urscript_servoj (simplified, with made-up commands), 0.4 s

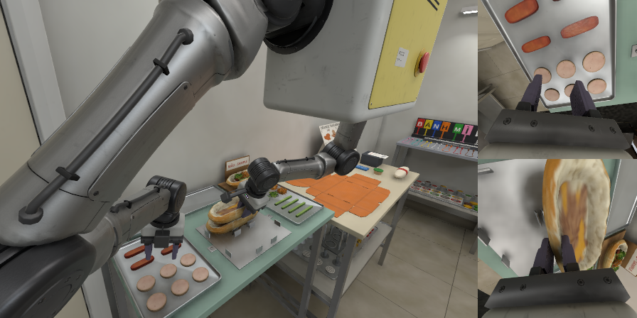R joints 10 16 -77 108 -9 -90 -13, 253 11 89, 40 0 -92, 92 1 40, 17. L joints -9 51 -41 119 20 -75 22, 255 296 84, 13 8 -99, -49 -86 -13, 51. Torso joints 605. Camera -201 462 514, 69 -63 -35, -66 -75 4
right: servoj([0.1763, 0.2782, -1.3453, 1.8878, -0.1657, -1.5646, -0.2272])
right: rq_move(208)
left: servoj([-0.1649, 0.8821, -0.7177, 2.0841, 0.3447, -1.3093, 0.3894])
left: rq_move(118)
set_torso([0.605])

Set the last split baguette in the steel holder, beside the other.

right: servoj([0.1021, 0.3017, -1.4272, 1.9459, -0.2694, -1.6017, -0.1585])
right: rq_move(215)
left: servoj([-0.2184, 0.9071, -0.5951, 2.0190, 0.4943, -1.2697, 0.5383])
